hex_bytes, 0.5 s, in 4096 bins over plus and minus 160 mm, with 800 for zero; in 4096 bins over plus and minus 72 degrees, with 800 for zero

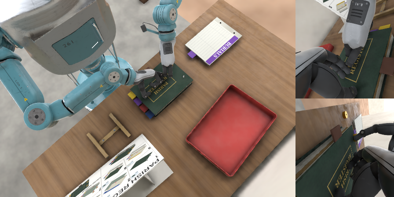R -54 852 340, 39 81 -43, 74 0 67, 30, tips 14 16 107, 16 78 107, 6 44 75. L -4 829 425, 0 100 -7, -12 7 99, 31, tips 16 -25 124, 24 -71 125, 7 -71 125. Base. Camera 1711, -10 94 34, 99 10 0

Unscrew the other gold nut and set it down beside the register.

800800800800800800AF880080080080080080080080080066F7AE809800800800A6D80183680A800800800800800800800800800
